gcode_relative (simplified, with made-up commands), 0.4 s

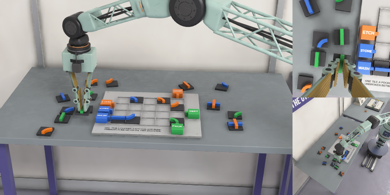R 1028 -423 73, 1 0 -100, -100 3 -1, 11. Base. Camera 645 1169 926, 7 -89 -45, -100 -8 0

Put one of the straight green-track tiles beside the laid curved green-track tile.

G91 G1 X-57.4 Y1.7 Z12.7 A0.0 B0.2 C-15.8 S0.0
